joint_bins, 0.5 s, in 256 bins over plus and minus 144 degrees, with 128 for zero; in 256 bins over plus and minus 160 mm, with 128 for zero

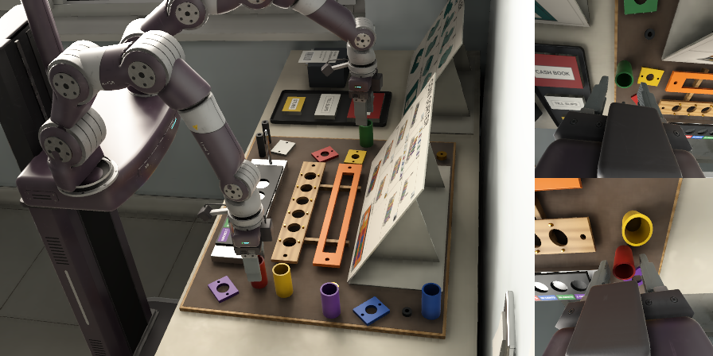R joints 6 25 42 94 0 20 -14, 411 -222 66, 0 0 -100, 14 -99 0, 54. L joints 13 55 12 62 0 50 -19, 569 304 104, 0 0 -100, -12 -99 0, 54. Torso joints 735. Base. Camera 804 -1191 1071, -26 75 -60, 96 24 -12

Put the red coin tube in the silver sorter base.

128 128 128 128 128 128 128 84 128 128 128 128 128 128 128 146 128 128 128 128
